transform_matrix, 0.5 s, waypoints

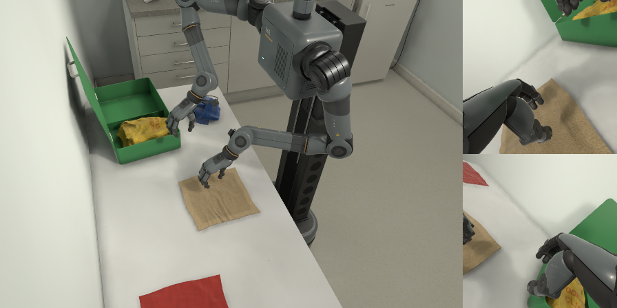R 456 -81 160, 5 1 -100, 98 19 5, 48, tips 17 15 124, 26 79 124, 6 79 125, -15 79 121. L 396 112 56, 0 0 -100, -100 0 0, 47, tips 17 -15 123, 26 -79 124, 6 -79 124, -15 -78 121. Base. Camera 724 977 1106, -30 -65 -70, -93 38 5
right matrix: -0.186 0.982 0.045 0.456 0.983 0.185 0.014 -0.081 0.005 0.047 -0.999 0.160; gripper: 0.048; thumb: 0.017 0.015 0.124; index: 0.026 0.079 0.124; middle: 0.006 0.079 0.125; ring: -0.015 0.079 0.121
left matrix: 0.001 -1.000 0.004 0.396 -1.000 -0.001 -0.005 0.112 0.005 -0.004 -1.000 0.056; gripper: 0.047; thumb: 0.017 -0.015 0.123; index: 0.026 -0.079 0.124; middle: 0.006 -0.079 0.124; ring: -0.015 -0.078 0.121
base: 0.000 0.000 0.000

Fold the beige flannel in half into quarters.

right matrix: -0.023 1.000 0.000 0.398 1.000 0.023 0.003 0.062 0.003 0.000 -1.000 0.065; gripper: 0.045; thumb: 0.017 0.016 0.124; index: 0.026 0.077 0.124; middle: 0.006 0.077 0.125; ring: -0.015 0.078 0.121
left matrix: 0.001 -1.000 0.003 0.392 -1.000 -0.001 -0.004 0.267 0.004 -0.003 -1.000 0.056; gripper: 0.045; thumb: 0.016 -0.016 0.123; index: 0.026 -0.076 0.125; middle: 0.006 -0.077 0.124; ring: -0.015 -0.077 0.121
